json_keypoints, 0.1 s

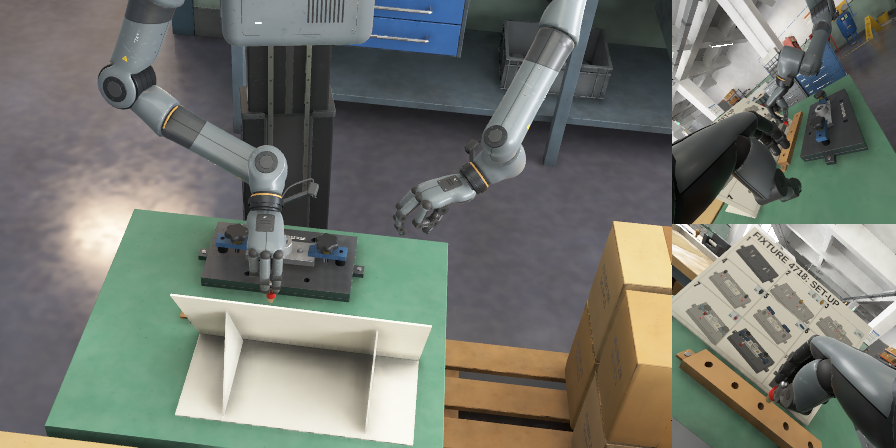R 432 -69 98, 29 -3 -96, 95 -12 29, 6, tips 17 36 123, 24 58 124, 6 59 125, -13 41 58. L 343 215 148, 9 -33 -94, -24 91 -34, 45, tips 17 -16 123, 26 -77 125, 6 -77 125, -13 -40 67. Base. Camera 1655 -152 1350, -74 12 -67, 12 99 5
{"right": {"points": [397.1, -65.9, 212.9, 420.1, -67.7, 94.4, 444.4, -70.8, 102.0], "thumb": [16.6, 36.3, 123.3], "index": [24.5, 57.7, 124.4], "middle": [5.6, 58.9, 124.5], "ring": [-13.4, 41.3, 57.8]}, "left": {"points": [332.2, 255.1, 260.4, 334.9, 244.7, 136.5, 350.6, 185.6, 158.9], "thumb": [17.1, -15.8, 123.2], "index": [26.3, -77.3, 124.7], "middle": [5.6, -77.5, 124.5], "ring": [-13.1, -40.3, 67.1]}, "base": [0.0, 0.0, 0.000]}

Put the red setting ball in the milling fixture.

{"right": {"points": [361.0, -52.4, 237.2, 387.8, -51.6, 119.8, 406.9, -51.9, 125.8], "thumb": [17.6, 45.5, 120.4], "index": [24.5, 53.1, 123.0], "middle": [5.6, 54.2, 122.5], "ring": [-13.4, 42.1, 56.2]}, "left": {"points": [331.0, 255.2, 261.2, 333.8, 244.9, 137.3, 350.0, 185.9, 159.7], "thumb": [17.2, -15.6, 123.2], "index": [26.6, -76.9, 124.6], "middle": [5.6, -77.7, 125.0], "ring": [-13.1, -39.9, 66.3]}}
